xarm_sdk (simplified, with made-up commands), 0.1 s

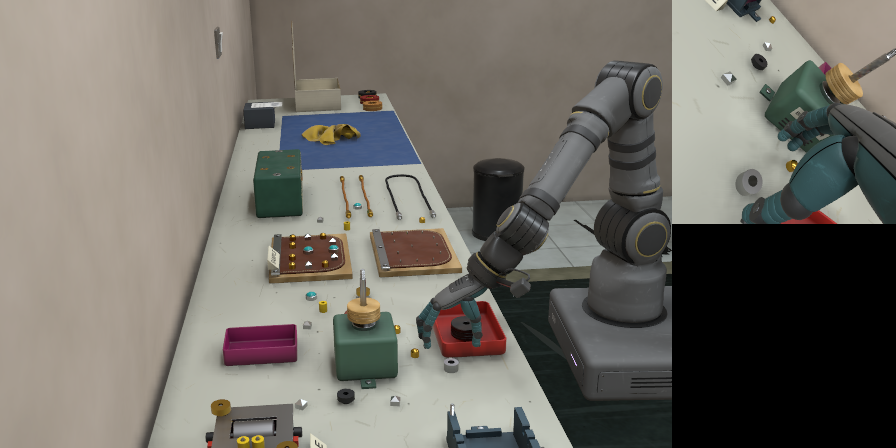R 401 202 56, 0 0 -100, 100 -6 0, 66, tips 13 0 105, 20 79 105, 5 79 105. Base. Camera 529 1331 691, 4 -93 -35, -100 -3 -4
arm.set_servo_cartesian([401.5, 201.7, 56.4, 180.0, 0.0, 86.8])
arm.set_gripper_position(691)
arm.move_thumb(12.9, 0.4, 104.8)
arm.move_index(20.3, 78.5, 105.4)
arm.move_middle(5.0, 78.5, 105.3)
base.move(0.0, 0.0, 0.0)

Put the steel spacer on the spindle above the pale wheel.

arm.set_servo_cartesian([401.3, 202.1, 39.5, 179.9, -0.1, 86.8])
arm.set_gripper_position(696)
arm.move_thumb(13.1, 0.4, 104.7)
arm.move_index(20.3, 78.7, 105.4)
arm.move_middle(5.0, 78.7, 105.3)
base.move(-0.1, 0.0, 0.0)
